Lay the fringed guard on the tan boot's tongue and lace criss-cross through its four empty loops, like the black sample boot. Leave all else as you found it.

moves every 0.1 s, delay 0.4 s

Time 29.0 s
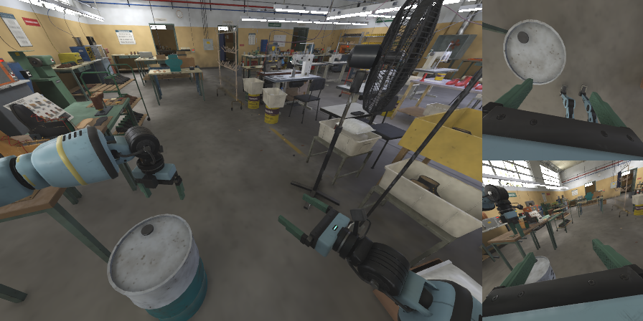C537 R539599327436509576576500565110e625607230 L437608345500600501600500492110e383551290

B534461550
B535460550
B535460551
B535461550
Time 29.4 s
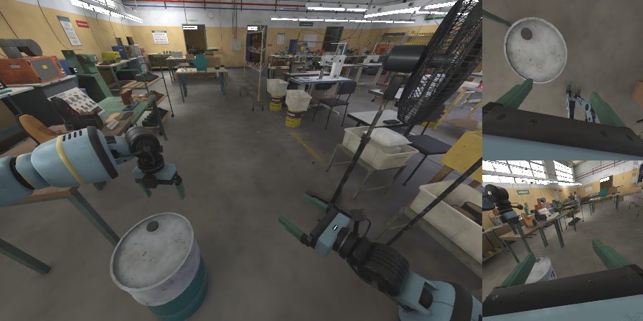C537 R539599327436509576576500565110e623607226 L437608345500600501600500492110e382551290

B535461551
B535460551
B534460550
B535460551
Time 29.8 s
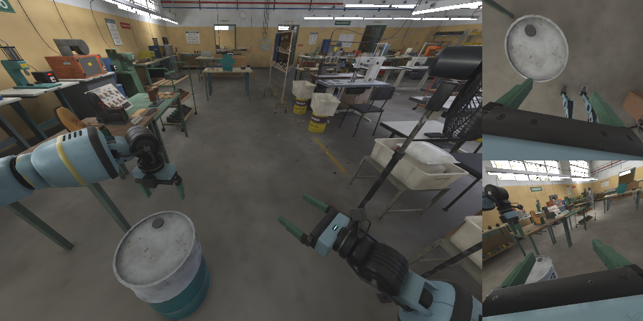C537 R539599327436509576576500565110e623607226 L437608345500600501600500492110e381551290

B534461550
B534461550
B534462549
B534462549
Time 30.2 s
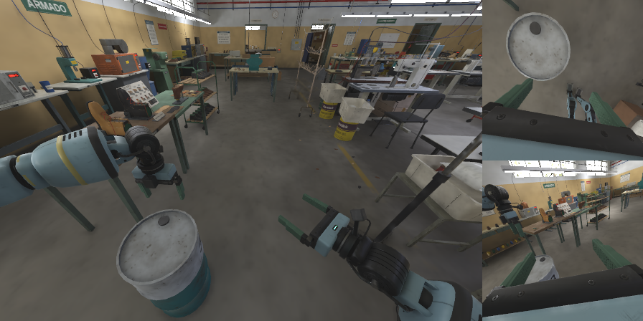C537 R539599327436509576576500565110e623607226 L437608345500600501600500492110e382551290

B533462548
B532463547
B532463546
B531464545
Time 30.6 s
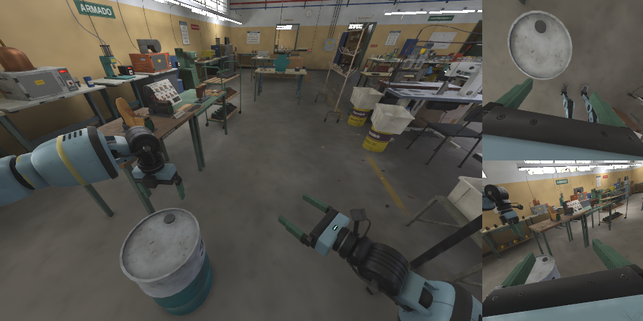C537 R539599327436509576576500565110e623607227 L437608345500600501600500492110e381551290

B530465545
B529466543
B528467542
B528468541
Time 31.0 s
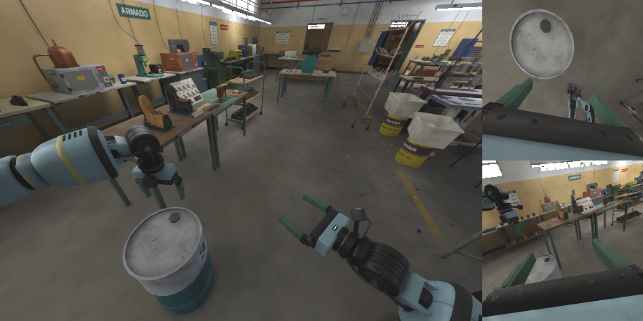C537 R539599327436509576576500565110e623607227 L437608345500600501600500492110e381551290

B527469540
B526470538
B524471536
B523472534
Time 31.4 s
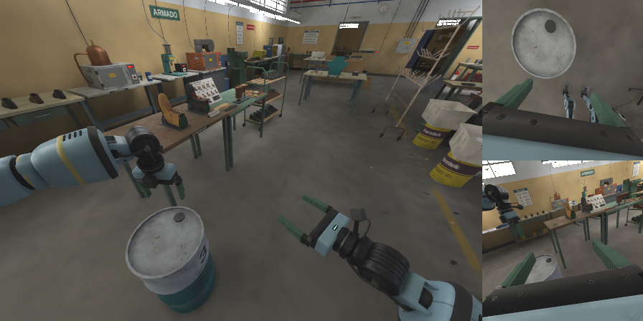C537 R539599327436509576576500565110e623607226 L437608345500600501600500492110e382551290

B522474533
B521476531
B520477530
B519478528
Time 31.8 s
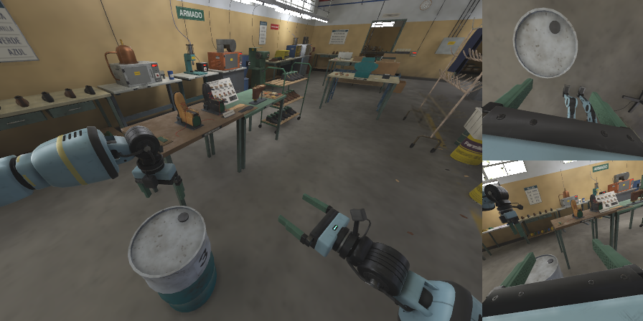C537 R539599327436509576576500565110e623607226 L437608345500600501600500492110e381551290

B518479526
B516480523
B515482522
B513484520
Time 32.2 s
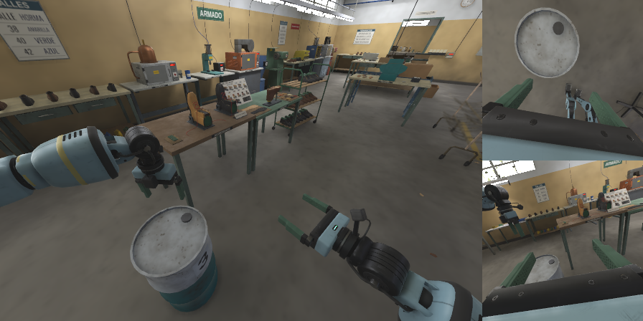C537 R539599327436509576576500565110e623607226 L437608345500600501600500492110e382551290

B512486518
B510487516
B509489514
B508491512
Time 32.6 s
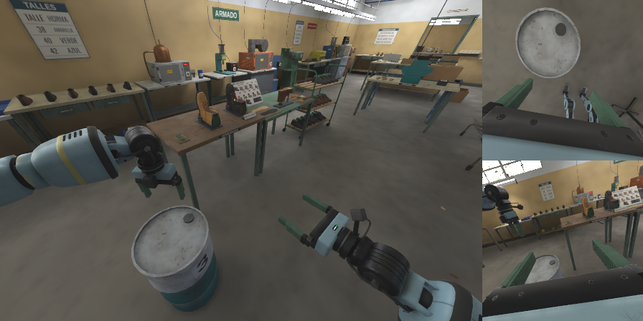C537 R539599327436509576576500565110e623607226 L437608345500600501600500492110e381551290

B506493509
B504494507
B503496505
B502498503
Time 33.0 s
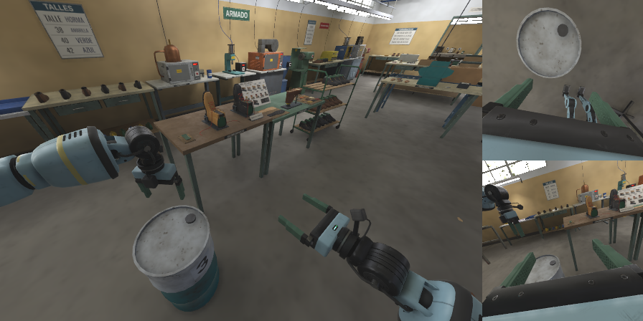C537 R539599327436509576576500565110e623607226 L437608345500600501600500492110e382551290

B501499501
B503498501
B506495503
B510492505
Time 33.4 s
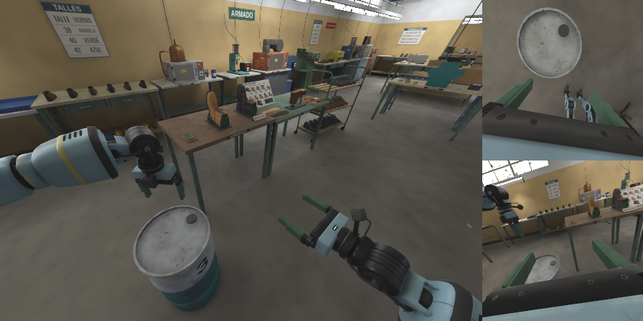C537 R539599327436509576576500565110e623607226 L437608345500600501600500492110e382551290

B513490507
B516487509
B519485511
B523482513
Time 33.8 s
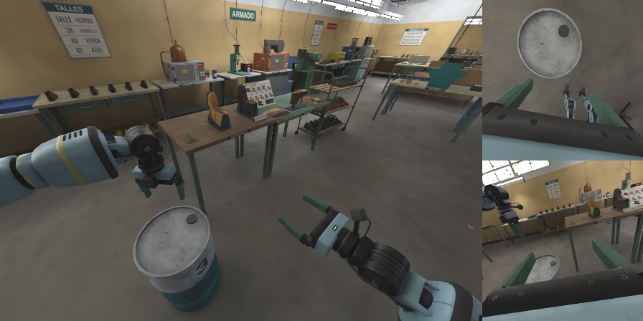C537 R539599327436509576576500565110e624607227 L437608345500600501600500492110e382551290

B526480515
B529478516
B532476518
B534474519
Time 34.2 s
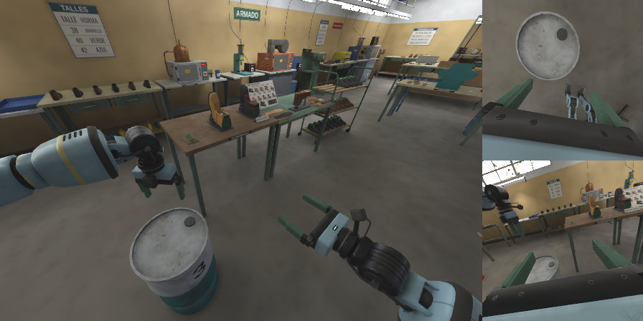C537 R539599327436509576576500565110e623607227 L437608345500600501600500492110e382551290

B536472521
B539471522
B542469523
B544467524
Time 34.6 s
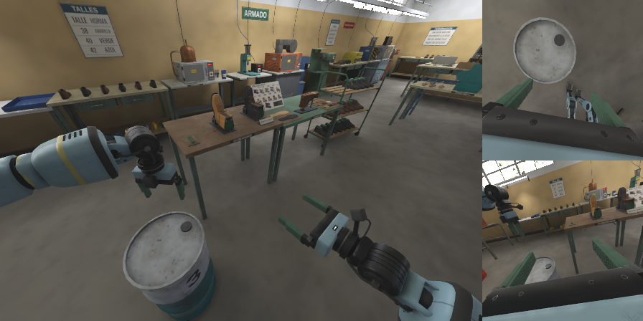C537 R539599327436509576576500565110e623607227 L437608345500600501600500492110e382551290

B545466525
B547465526
B549463527
B549463528
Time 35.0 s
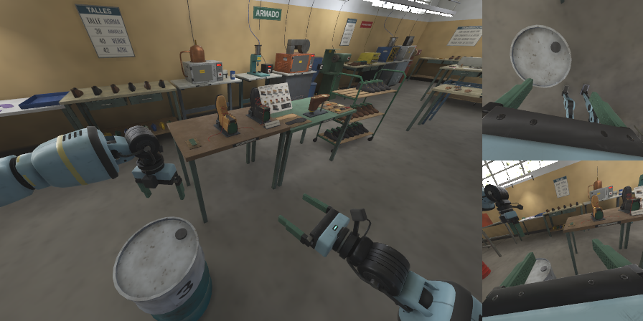C537 R539599327436509576576500565110e623607227 L437608345500600501600500492110e382551290

B550462528
B552462529
B552462529
B552461529
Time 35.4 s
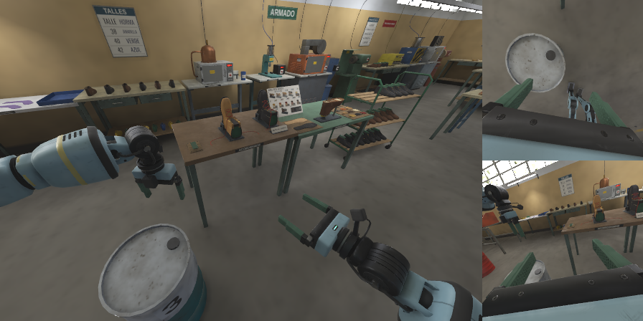C537 R539599327436509576576500565110e623607227 L437608345500600501600500492110e382551290

B551461528
B552461529
B552461529
B551462528
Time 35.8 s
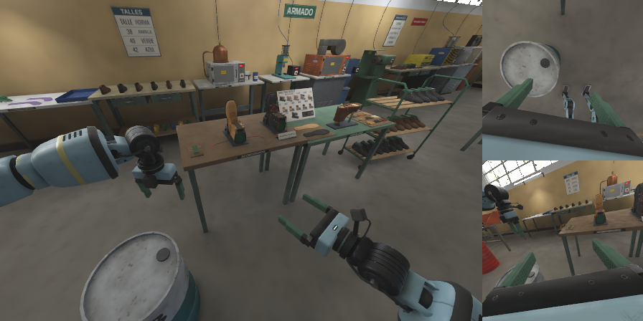C537 R539599327436509576576500565110e623607227 L437608345500600501600500492110e381551290

B550463528
B549463528
B547464526
B546465525
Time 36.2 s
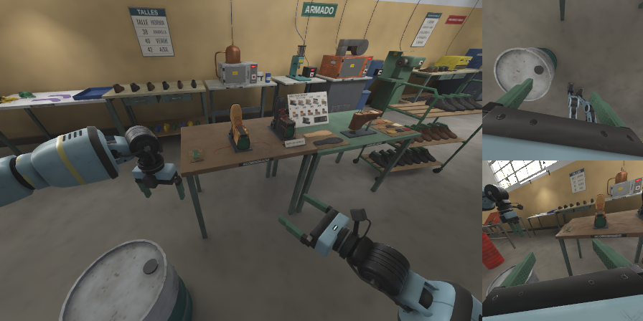C537 R539599327436509576576500565110e623607227 L437608345500600501600500492110e381551290

B544467525
B543468524
B541469523
B539471522
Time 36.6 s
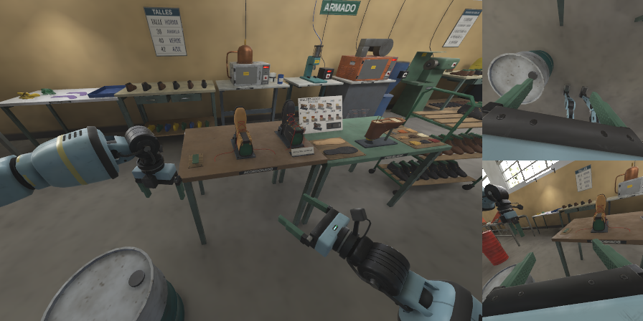C537 R539599327436509576576500565110e625607230 L437608345500600501600500492110e383551291

B536473520
B533475518
B530477517
B527479516
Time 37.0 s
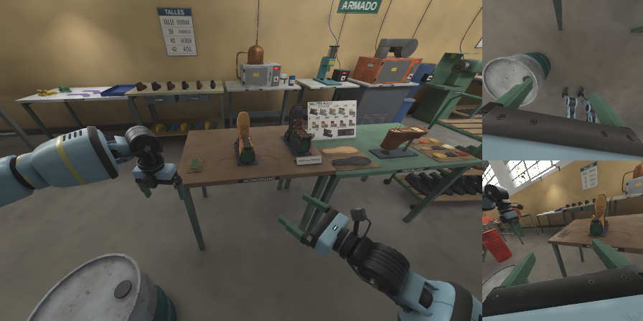C537 R539599327436509576576500565110e623607226 L437608345500600501600500492110e382551290

B525481514
B522483512
B518485510
B515488509
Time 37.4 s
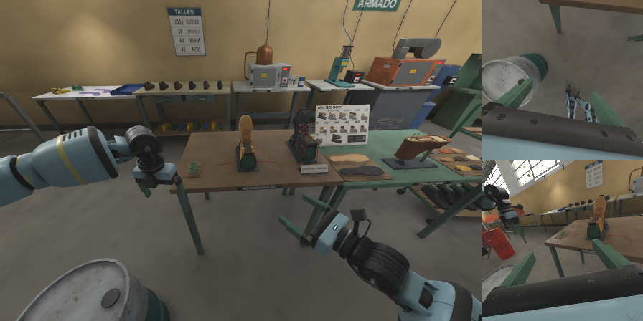C537 R539599327436509576576500565110e623606226 L437608345500600500600500492110e382551290

B512491507
B509493505
B505496503
hold
